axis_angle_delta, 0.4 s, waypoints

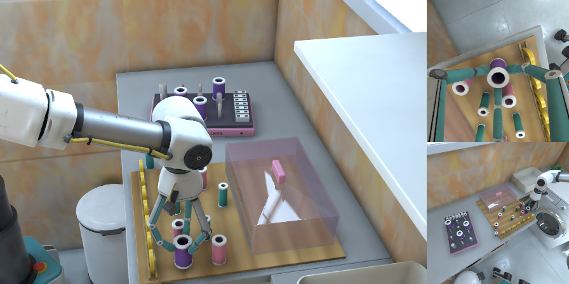R 167 -651 891, 0 1 -100, -8 100 0, 31, tips 0 -22 199, 19 11 199, -19 11 200. Base. Camera -328 -1226 1678, 58 57 -58, 71 -71 0

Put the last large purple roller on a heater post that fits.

position: 2.9 3.8 6.4; gripper: 1.7; thumb: 0.0 0.9 -0.2; index: -1.3 -0.7 -0.4; middle: 1.4 -0.8 -0.5
base: 0.0 0.0 0.0
